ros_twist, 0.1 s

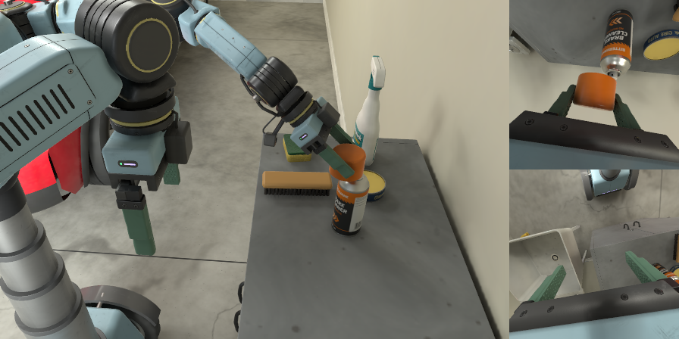R 446 -249 340, 0 0 -100, 0 100 0, 110. L 718 51 207, 74 -20 -65, 26 97 0, 64. Camera 591 -610 685, -7 79 -61, 100 8 0

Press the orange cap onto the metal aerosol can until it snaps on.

right_twist: {linear: {x: 0.000, y: 0.000, z: 0.000}, angular: {x: 0.00, y: 0.00, z: 0.00}}
right_gripper: {position: 0.110}
left_twist: {linear: {x: 0.017, y: 0.057, z: 0.000}, angular: {x: 0.00, y: 0.00, z: 0.00}}
left_gripper: {position: 0.054}
